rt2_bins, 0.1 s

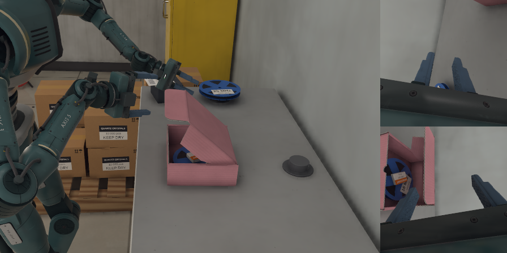R 397 -54 276, 76 60 -25, 19 16 97, 92. L 554 281 156, 91 -21 -37, -37 1 -93, 32. Base. Camera 400 -1088 743, 10 87 -48, 100 -8 5

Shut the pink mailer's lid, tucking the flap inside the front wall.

0 135 132 129 123 143 119 88 128 128 128 128 128 128 181 128 128 128
